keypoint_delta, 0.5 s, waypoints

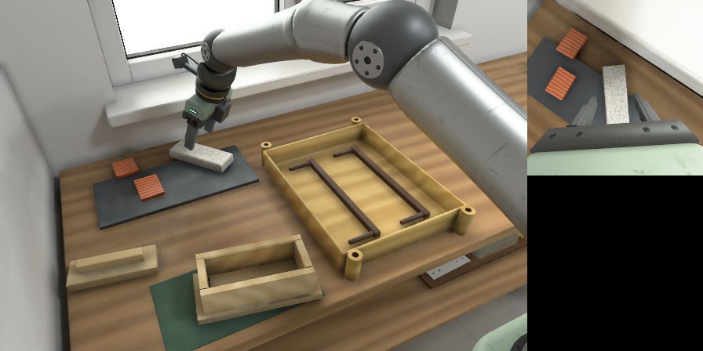R -159 486 755, -33 93 17, 46 0 89, 67. Base. Camera 1384, -2 63 78, 100 3 0

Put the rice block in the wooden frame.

R500508499500499500500499500 B500500500
